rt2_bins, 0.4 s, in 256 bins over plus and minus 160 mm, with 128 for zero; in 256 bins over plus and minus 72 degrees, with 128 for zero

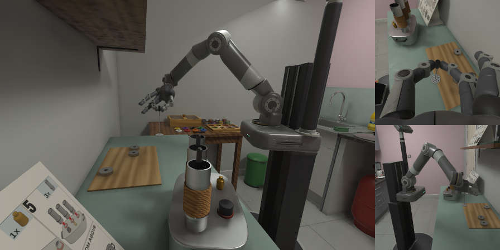R 617 -33 277, 11 83 -54, 99 -13 1, 7, tips 0 -16 175, 30 95 176, 0 13 177, -30 95 176. Base. Camera 446 896 419, 2 -97 -24, -100 -3 4

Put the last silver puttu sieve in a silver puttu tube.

0 100 189 162 128 128 125 255 128 128 128 128 128 128 128 128 128 128 128 128 128 128 128
